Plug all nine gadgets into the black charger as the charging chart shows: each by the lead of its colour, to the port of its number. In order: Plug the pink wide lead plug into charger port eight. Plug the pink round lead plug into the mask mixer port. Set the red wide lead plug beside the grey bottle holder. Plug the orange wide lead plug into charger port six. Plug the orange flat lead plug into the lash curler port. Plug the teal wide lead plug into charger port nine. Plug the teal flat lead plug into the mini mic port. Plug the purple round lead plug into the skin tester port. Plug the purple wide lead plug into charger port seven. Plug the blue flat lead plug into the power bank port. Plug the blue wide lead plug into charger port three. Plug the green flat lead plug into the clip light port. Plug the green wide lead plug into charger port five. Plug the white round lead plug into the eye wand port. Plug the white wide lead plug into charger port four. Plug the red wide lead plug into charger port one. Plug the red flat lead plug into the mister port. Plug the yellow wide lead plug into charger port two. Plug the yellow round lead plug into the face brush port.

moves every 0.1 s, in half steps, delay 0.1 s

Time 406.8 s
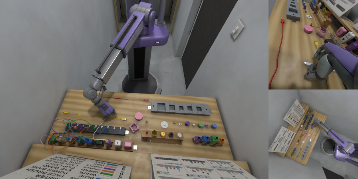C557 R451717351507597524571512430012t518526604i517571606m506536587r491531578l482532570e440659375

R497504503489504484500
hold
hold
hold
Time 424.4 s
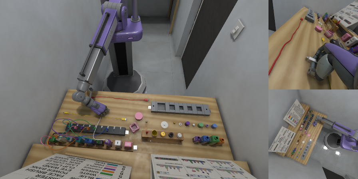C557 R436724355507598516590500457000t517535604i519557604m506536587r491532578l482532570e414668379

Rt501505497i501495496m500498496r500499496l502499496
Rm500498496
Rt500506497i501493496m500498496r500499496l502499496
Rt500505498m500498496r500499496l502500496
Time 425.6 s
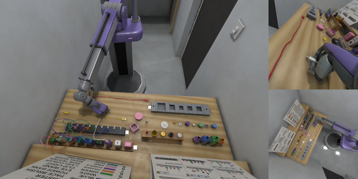C557 R437724356500598518590508458000t518537604i519557604m507532575r492528569l484529559e418665378

R501492522520496549500t500502498i501495497m500501500r500501498
R501498523518496546500t500503498i501494497m500501500r500501498
R501504523516496541500m500500499r500500497l500501500
R500508519513498532500t500504497i502493496m500500498r500500496
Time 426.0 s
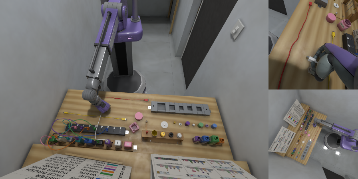C557 R436721360468590530583542464000t518537603i519557604m507532573r492529567l483530558e433659376

R500506513508498521500t500505497l500500499
R499502508503498511500t500502499i500496498r500500499
Rt500500499i499500500m500500501r500500502l500500501
Rt500499500i499501500r500500502
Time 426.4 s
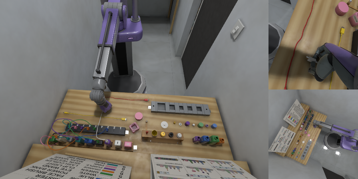C557 R435722364450579536573561469000t518537604i520557604m507532571r492529565l483531557e441660376

R498504499502500501500
Rt500499500i499501500
Rt500498500i499502500
Rt500494501i499506501m500500501l501500501
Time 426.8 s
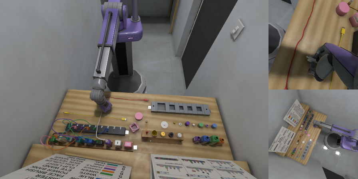C557 R435722364450579536573561469000t518535604i519558604m507532572r492529567l483531558e441660376

Rt499490500i498512501m500501507r499501504l500501504
Rt499490500i497515501m500501506r499501506l500500506
Rt499496499i497515501r499501506l500499507
Ri498514501m500500506r500502505l500501507
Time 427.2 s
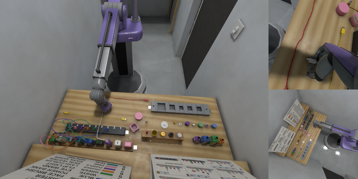C557 R435722364450579536573560469006t517526604i518563604m507533577r492530570l483531561e441660376

Rt500502500i497513502m500501506r500501503l500501506
R504506499499500497500i497513503r500501503l500502505
R511506497495500490500i497513504m500501503l500501502
R516506495492500480500m500501502r500500502l500501502
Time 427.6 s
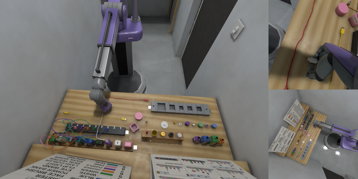C557 R435722364451580535574559469009t517526604i518567602m507534583r491531576l482532568e440659376

R517506493488500473500i497512505m499501502l500500502
R517506493487500468500i497512505m499501502
R517506493486500466500m500501502
R515506494487500468500m500501501
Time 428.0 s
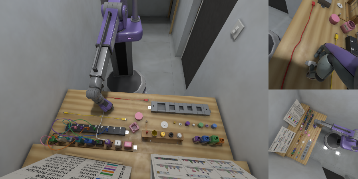C557 R439722363464589529583545465010t517527604i517570604m506535585r491531578l482532570e435660379

R514506496489500475500i498509504
R509504497494502485500m500501500
Ri498506503
R503500499497500497500i498505503
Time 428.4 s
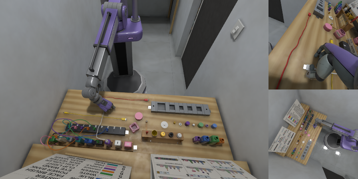C557 R442722361483596522590524463012t517527604i517573606m506536587r491531579l482532571e429662381

R502492501496500494500i499504503
R492484504498504487500i499502502
R478478509499512478500i500498499
R468482513499516472500i501493497
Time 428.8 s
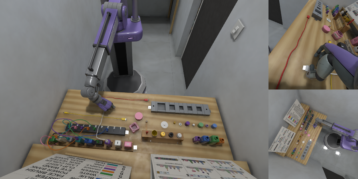C557 R443721361490597520590518461015t517527604i516577609m506536587r491531579l482532571e427661382

R468490515499516472500i501493497
R475496513499512478500
R487496506
hold
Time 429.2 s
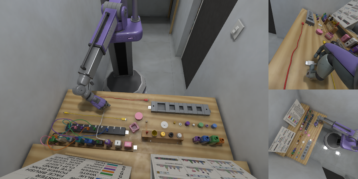C557 R437718364510598519587500451011t517527604i517570606m506536587r491531579l482532571e414663387

hold
hold
R504506493500486500500t500499500
R507512485499472502500
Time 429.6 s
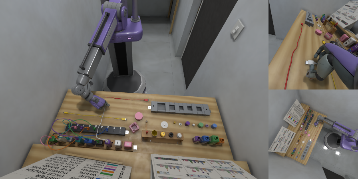C557 R437718364511598519588500452011t517527604i517569606m506536587r491531579l482532571e413663387

R506516487499468502500
R503516497498472499500
R502516501498482499500
R499516502
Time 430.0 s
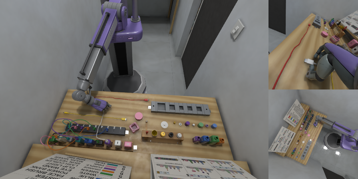C557 R438722361506598520596500471012t517526604i517569606m506536587r491531579l482532571e414666379

R499514502
R499510502
hold
Rt500502500i500499500
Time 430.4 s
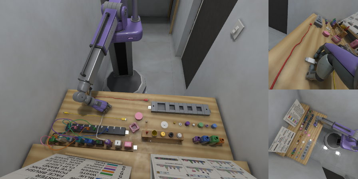C557 R438724361506598520596500473012t517526604i517569605m506536587r491531579l482532571e415669378

Rt501505500i501496500
hold
Ri500496500
Ri500496500
Rt500502500i500496500
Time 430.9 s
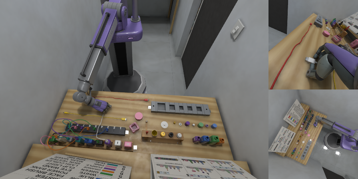C557 R438724361506598520596500473005t518530603i518565604m506536587r491531579l482532571e415669378

Rt500502501i501496500
Rt500503501i501496500
Ri500498500
Rt500501499r500500499
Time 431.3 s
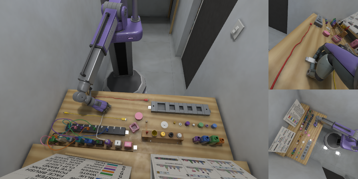C557 R438724361506598520596500473002t518531604i519561604m506536587r491531579l482532571e415669378

Rt500503498i500496498m500499496r500499496l501500497
Rt500505498i501494497m500498496l502499496
Ri501495497m500498496r500499496
Rt499506498i501493497m500498496r500499496l502499496
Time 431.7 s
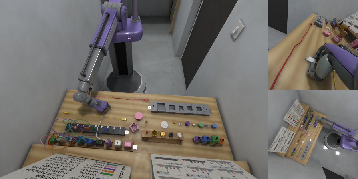C557 R438724361506598520596500473000t519533603i519561604m507535583r492531576l483531567e415669378

Rm500498496r500499496l501499496
Rm500499496r500499496l501499496
Rm500499496r500499496l501499496
R500500500t500506497i502492496m500499496r500499496l501500497
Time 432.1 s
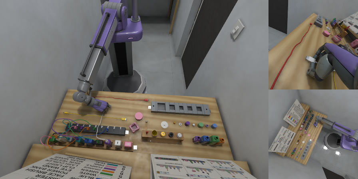C557 R438724361506598520596500473000t519534604i519561604m507533579r492529572l484530563e415669378

R501486498t500508496i502489495m500499496r500499496
R501468496499502502500t500509495i502489494m500499496r500499496l500501498
R502440494495508509500t499506496i501492496m500499496r500499496
R503420491489518515500t499503498i501495498m500500496r500500496l500501498
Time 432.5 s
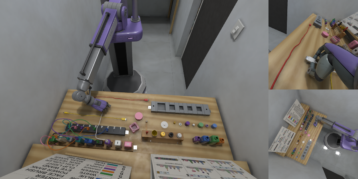C557 R438720361504598519596501472000t519534604i519560604m507532574r492528568l484530559e415666378

R508404484480530527500
R509400480475538536500t499504497i501494497m500501498r500500497
R512406477472542539500t500505496i502492495r500500497
R514418471472544541500t500506496
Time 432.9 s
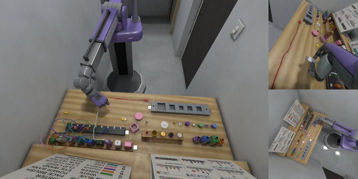C557 R439702357489599508587513453000t518534604i518561605m507532571r492528566l483531557e424645387

R515428467473544544500t500508495i502491494r500501498
R515434463471542543500t500509495i502490494
R517440455471544543500t500509494
R518448447472544541500
